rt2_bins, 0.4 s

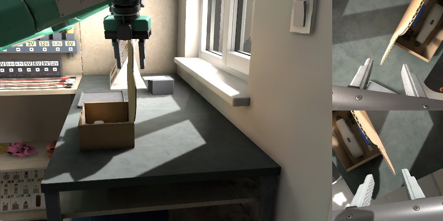R 693 -276 262, 8 20 -98, 95 -30 2, 50. L 693 57 261, 10 -20 -97, -95 -31 -3, 52. Base. Camera 635 -1148 394, 17 94 -29, 99 -17 1

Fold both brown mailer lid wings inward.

0 133 128 95 128 132 128 138 131 128 95 128 133 128 135 128 128 128
